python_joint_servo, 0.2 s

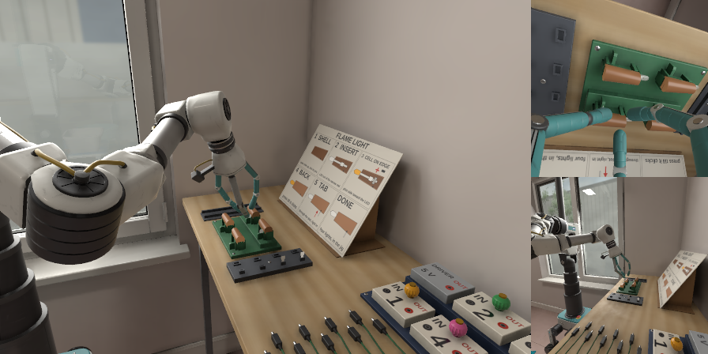R joints 55 46 -63 120 56 -80 -10, 596 -114 115, 33 25 -91, 20 93 32, 20, tips 0 -17 200, 15 8 199, -14 9 200. Torso joints 362. Base. Camera 347 -911 492, 34 88 -33, 94 -35 0
arm.servo_j([0.968, 0.808, -1.101, 2.096, 0.985, -1.393, -0.167])
arm.gripper.move(0.020)
arm.move_thumb(0.000, -0.017, 0.200)
arm.move_index(0.015, 0.008, 0.199)
arm.move_middle(-0.014, 0.009, 0.200)
torso.move(0.362)
base.move(0.000, 0.000, 0.000)

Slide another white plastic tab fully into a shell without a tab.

arm.servo_j([0.952, 0.893, -1.191, 2.170, 0.769, -1.293, -0.472])
arm.move_index(0.015, 0.009, 0.199)
